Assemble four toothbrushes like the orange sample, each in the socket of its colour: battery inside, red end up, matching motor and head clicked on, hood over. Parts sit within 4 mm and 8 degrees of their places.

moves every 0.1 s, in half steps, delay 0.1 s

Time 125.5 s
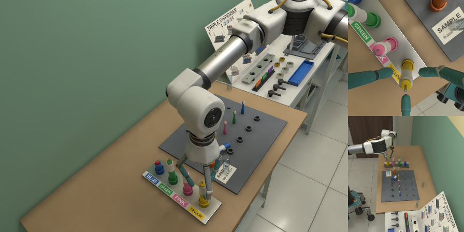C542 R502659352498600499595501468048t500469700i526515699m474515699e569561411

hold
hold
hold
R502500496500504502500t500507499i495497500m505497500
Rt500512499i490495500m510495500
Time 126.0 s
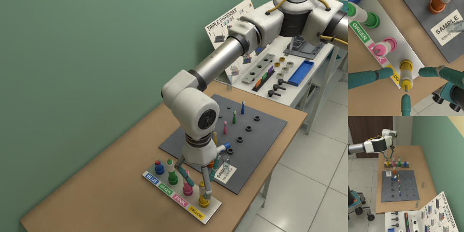C542 R502659353501600500595499469048t500469700i526515699m474515699e566561409

R502500496502504502500t500513500i490494500m510494500
Rt500511500i490494500m510494500
Rt500509497i488493496m512493496
R502498498t500501500i499499500m501499500
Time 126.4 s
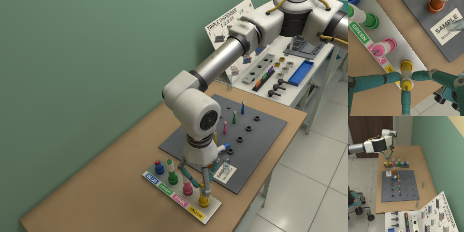C542 R502659353500600501594500467020t500485700i514508700m486508700e567561409

R502498498t500510497i487493495m513493495
R502500498t500522492i474485488m526485488
R502510498t500534485i459477477m541477477
R502522496t500531486i461477478
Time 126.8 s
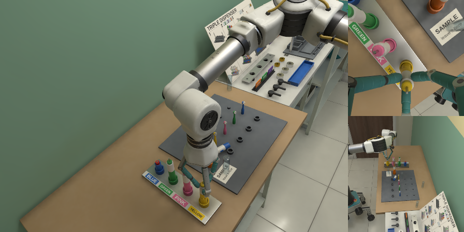C542 R502659353500600501594501467016t500487698i513508699m487508699e567561409

R502528498t500529488i462478480m538477479
R502532498t500528488i463478480
R502532500t500529488i461477479m539475478
R502528500500500498500t500531486i460477478m540476478
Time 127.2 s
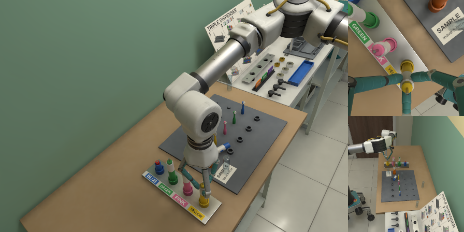C542 R502661352499600500594501467015t500488697i513507698m488508698e566562409

R504520500t500533485i458476477m542475476
R504510500i457476476m543474475
R504502500t500534484i457475475m544474474
R504498500i456475475
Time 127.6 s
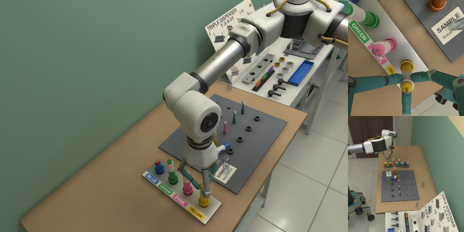C542 R502660352499600500594501467015t500488697i512507698m488508698e566562409

R504496500
hold
hold
hold
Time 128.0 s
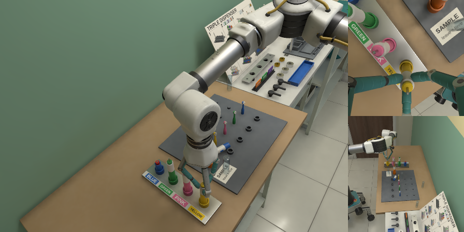C542 R502660353500600500594500467015t500488697i513507698m488508698e566562409

R502498498500498500500t500525489i467481483m533480483
R502498498500496500500t500509497i488493496m512493496
Rt500499500i500500501m500500501
Rt500499500i501501500m499501500
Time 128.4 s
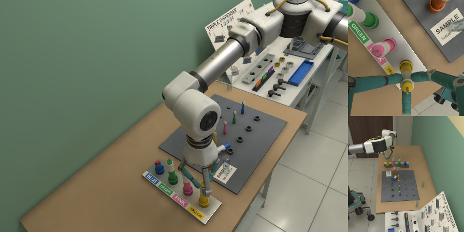C542 R502660353500600500595500468016t500487698i513508699m487509699e567562409

R500500496t500499500i501501500m499501500
Rt500499499i501501499m499501499
Rt500494500i505502500m495502500
Rt500488501i508504500m491504500
Rt500490502m493503501
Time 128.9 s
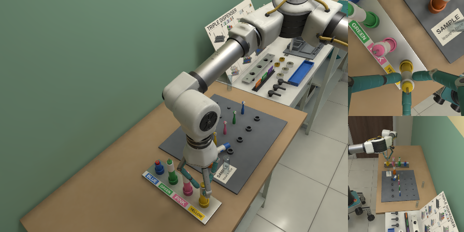C542 R502660353500600500595500469023t500484697i516510699m484511699e566562409

R502492498
R502470498t500498501i502501501e506482501
R506446501m499500500
R527434513502496500500
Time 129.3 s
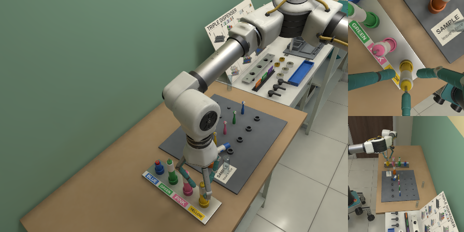C542 R502659353500600500595500469041t500473699i523513699m477514700e567562409

R557438530500490500500
R593464554500484500500
R619488572500480500500
R630508587500478500500
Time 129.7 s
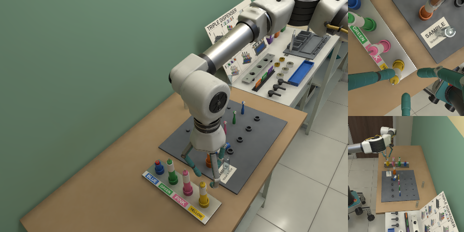C542 R509650357499600500596501473042t500473700i524514700m476514700e575557415

R627518599500478498500
R613522612500478498500e649540573
R602524623500478498500e653546562
R585524635502478498500e648550549
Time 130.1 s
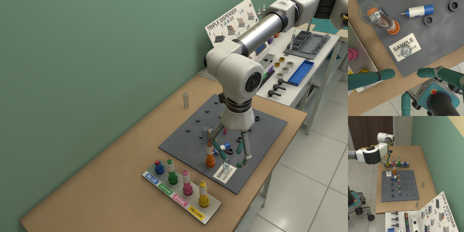C542 R530652374499600500599501485042t500473700i524514700m476514700e598561429

R568524644502478498500e641554538
R549524650502478498500e616552524
R531524656500478498500
R514524658502478498500
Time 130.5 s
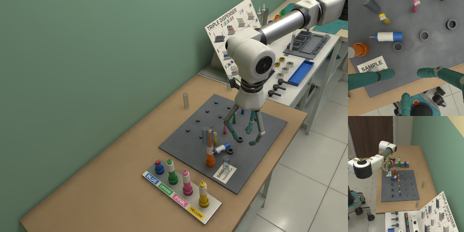C542 R542656397499600500600501498042t500473700i524514700m476514700e621570436

R502522659502478500500
R493520648502478500500
R489516632502480500500
R487512605502484500500
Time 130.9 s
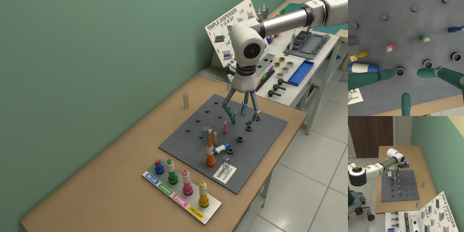C542 R543661424500600500599500510042t500473700i524514700m476514700e630575437

R488508577502488500500
R493502546
R498500520
hold
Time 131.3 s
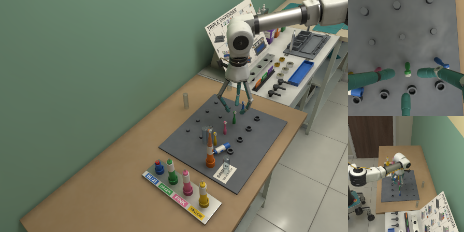C542 R541663439500600500598500518042t500473700i524514700m476514700e629576437

hold
hold
R500516496t500503500i497498500m503499500
R500536496500500502500t500505500i495497500m504498500
R502558496t500505500i495497500m504497500
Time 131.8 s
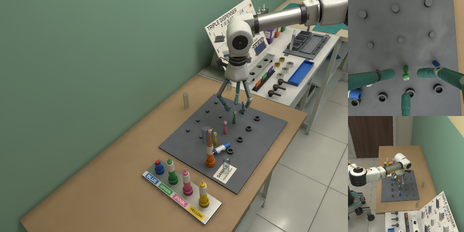C542 R540663440500600500598500518041t500474700i523513700m477513700e629576437

R502566498t500504500i496498500m504497500
R502560498t500506499i492496498m508495498
R502550496t500501500i499499500m502499500
R502532496
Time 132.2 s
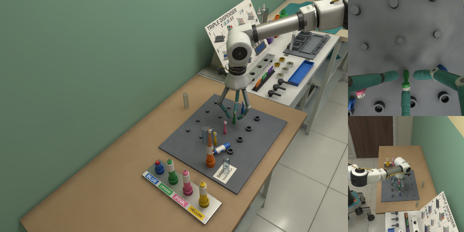C542 R540674440499600500598501519026t500480699i517510699m483509699e627578437

hold
Ri501501500
hold
hold
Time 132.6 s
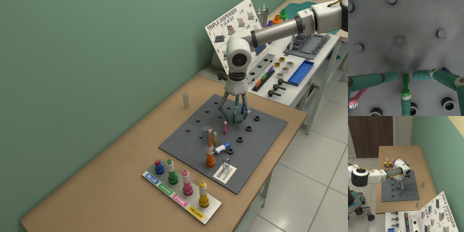C542 R540678440499600500598501519027t500480699i517510699m483509699e627579437

hold
hold
R500494496
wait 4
R502498498502502500500t500505500i495497500m505498500
R502498498502504500500t500511500i491495500m509495500
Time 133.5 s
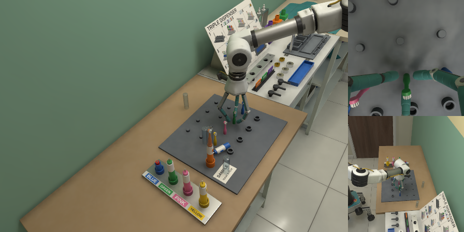C542 R540678440499600500598501519027t500480699i517510699m483509699e627579437

Rt500505499i493496498m507496498
R502498498500502500500t500501500i499500500m501499500
Rt500501500i499500500m501500500
Rt500511497i488493496m512494496
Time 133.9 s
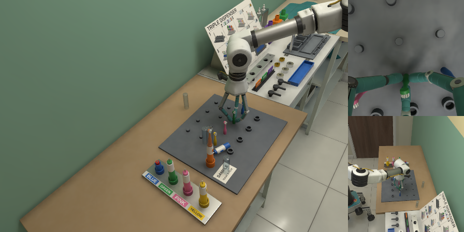C542 R540678440499600501599501517012t500487699i510506699m490506699e627579437

Rt500519493i477487490m523487490
R502494496t500522491i472484486m528484486
R502484496m527484486
R502472496
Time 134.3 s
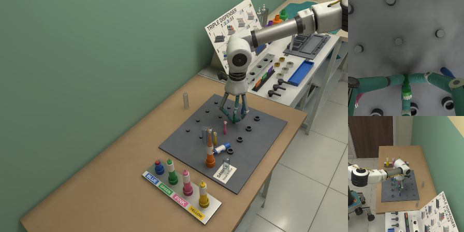C542 R540678440499600500599501517006t500491698i508505699m492505699e627579437

R500458496500504500500
R498448496500510500500m527484486
R487424491500524500500
R470404483500540500500
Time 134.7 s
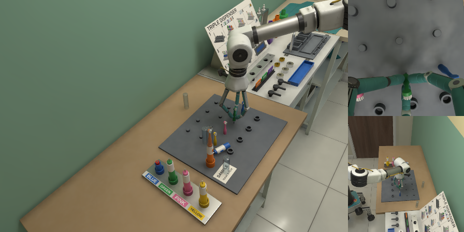C542 R540673440499600500599501515006t500491698i508505699m492505699e628578437

R439402468500554500500e444460492
R406416452500562498500e409452487
R384438436500566498500
R373456423500568498500
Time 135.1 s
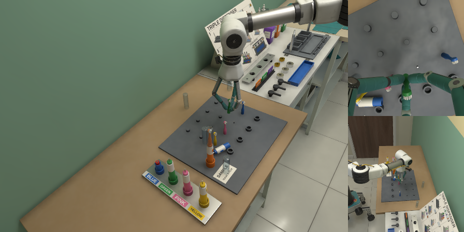C542 R532658436499600500599501489006t500491698i508505699m492505699e621573436

R374468413500570500500
R379470403500570502500
R386470396500568502500
R393470389500568502500e387476444
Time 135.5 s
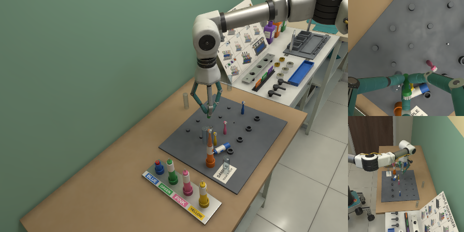C542 R511652423500600500587500451006t500491698i508505699m492505699e599567431

R399470381500568500500
R406470376502568500500
R415470371502568502500
R423470370502568502500
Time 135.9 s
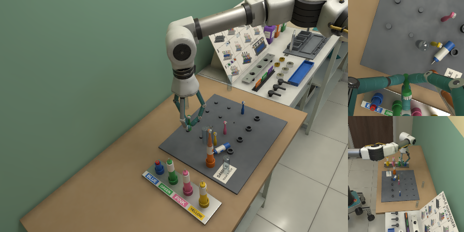C542 R494648404501600500562500422006t500491698i508505699m492505699e581562420

R436474377500562502500
R445476388500556502500
R459482409500544502500
R471486431500534502500
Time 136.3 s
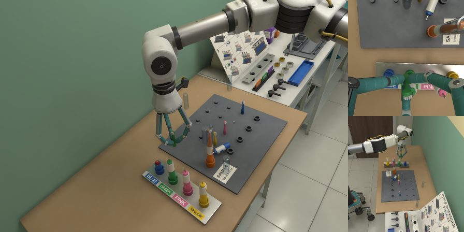C542 R482643384500600501530501405006t500491698i508505699m492505699e567560409

R484490458t500519493i472485486
hold
hold
hold
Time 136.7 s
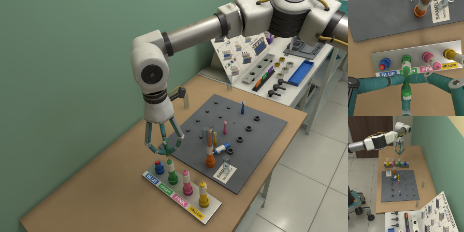C542 R478642375500600501516501401006t500491698i508505699m492505699e562559403

hold
R502498498500500500500
R502500498
R504512498500500498500
R506526499e494514499
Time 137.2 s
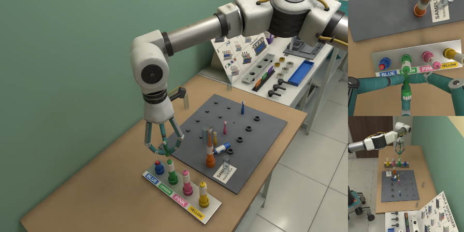C542 R478642375500600501516501401006t500491698i508505699m492505699e562559404

R504538498e494516499
R502542498
R502538498
R502534498
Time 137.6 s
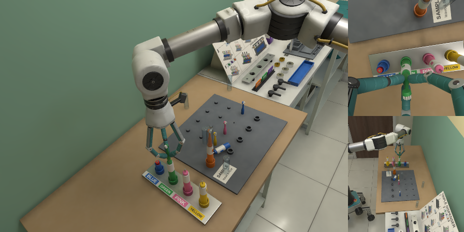C542 R478647375501600501516500401006t500491698i508505699m492505699e562561404

R502532498
R502534500
hold
Rt500520492i474484487
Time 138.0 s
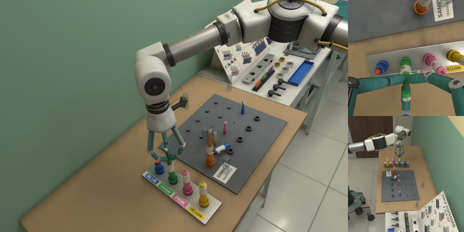C542 R478650375500600500516500401006t500491698i508505698m491505698e561562404

R502516500
R502508500
R502502500
R502498500
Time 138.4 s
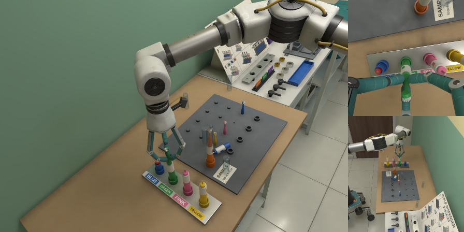C542 R478650375500600500516500401006t500491698i508505698m491505698e561562403

hold
hold
hold
R502498498
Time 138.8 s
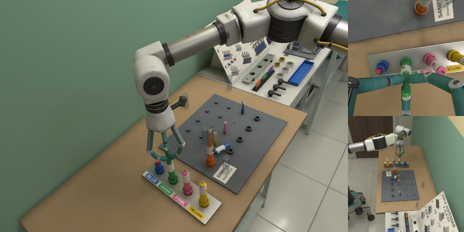C542 R478650375500600500516500401006t500491698i508505698m491505698e561562403

hold
hold
hold
hold
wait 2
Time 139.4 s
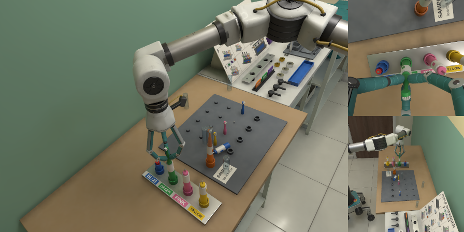C542 R478650375501600500516500401006t500491698i508505698m492505698e561562403

R502498498
Rt500514494i481489491m519489491
R502500496500498500500t500504499i494497498m506497498
R502502496500496500500t500499500i501500500m499500500
Rt500499500i501501500m499501500
Rt500498500i501501500m499501500
Rt500498500i502501500m499501500
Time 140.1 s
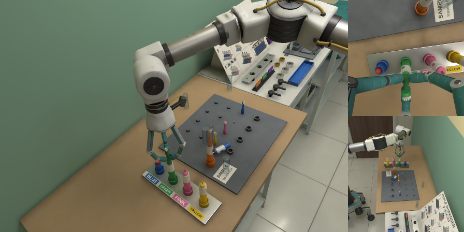C542 R478650375501600500518500402011t500489698i510506699m489506699e561562404

R502494498t500493500i506503500m495503500
R502476496i506503500m494503500
R502458496t500495501i505503501
R502446496t500498501
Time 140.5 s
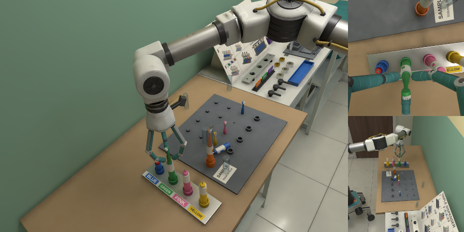C542 R478649375501600500518500402023t500482698i515509699m484509699e561562404

R502440498m499501501
R502434500500494500500
R505432513500484500500
R521448548500466500500
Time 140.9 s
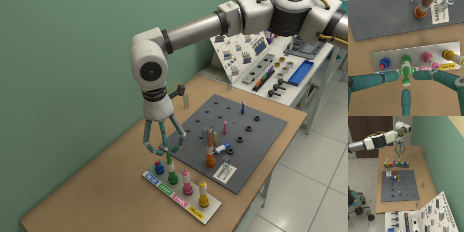C542 R478639375500600500519500402027t500481699i517510700m483510700e562558403

R538474586500450500500
R557512616500436500500
R568540627500430500500
R580560625500428498500e585536575
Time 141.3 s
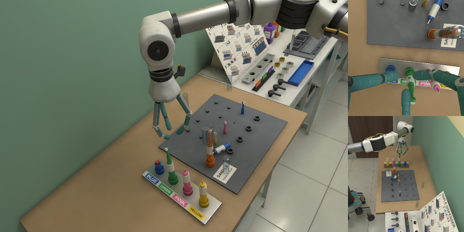C542 R484636389500600500546500411027t500481699i517510700m483510700e569557410

R591564618500426498500e591534572
R604566605500426498500
R613564594500426500500
R622566583500428500500
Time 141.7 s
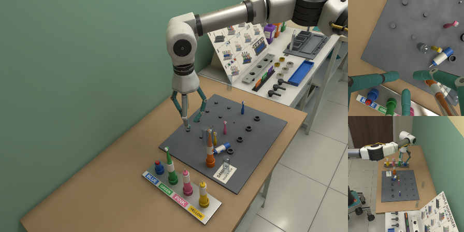C542 R498647409501600500578500438027t500481699i517510700m483510700e584562422

R627562573500428500500
R623556561500434500500
R612548547500442498500
R589538533500454498500
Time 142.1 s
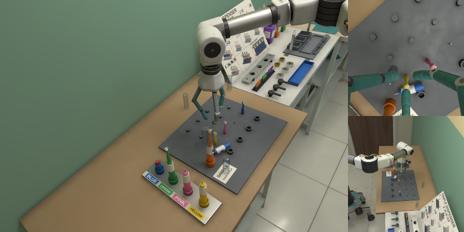C542 R519657422500600500596500473027t500481699i517510700m483510700e604569432

R566528521500466498500
R539516510500478500500
R520506504500490500500
R506500499
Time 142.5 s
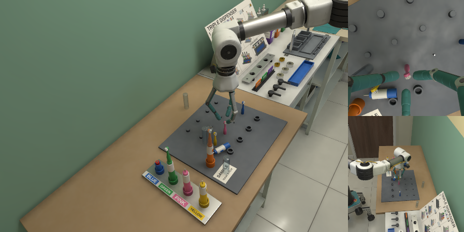C542 R529662426500600500600500492027t500481699i517510700m483510700e616573436

hold
hold
R502518498
R502538498500500502500e496506500
R502560500
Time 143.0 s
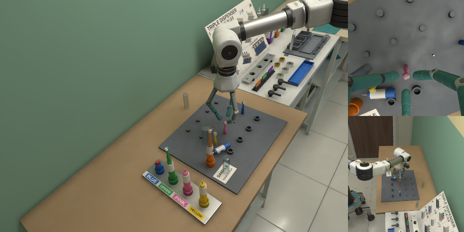C542 R529663426500600500600500492027t500481699i517510700m483510700e616574436

R500564498
R502562498
R502552496
R502532498
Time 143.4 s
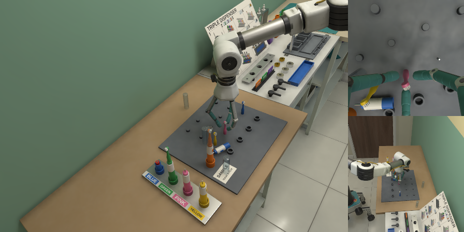C542 R529673426500600500600500493027t500481699i517510700m483510700e615576436

hold
hold
hold
hold
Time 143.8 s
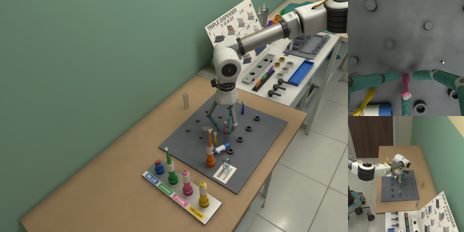C542 R529678426500600500600500493027t500481699i517510700m483510700e614577436

hold
R500498496500502500500t500502500i497498500m503498500
R500498496500504500500t500508500i496497500m508495500
Rt500510500i496497500m505497500
Rt500505500i495497500m505497500
Rt500503500i495498500m503498500
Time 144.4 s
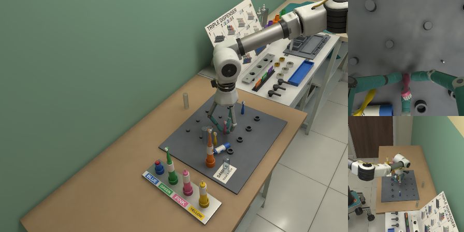C542 R529678426500600500600500491014t500488699i513507700m489507700e614577436

Rt500504499i495497498m506497498
Rt500513495i485492493m516491492
R502494496t500519492i476487488m525486487
R502484496t500517493i479488490m522487489
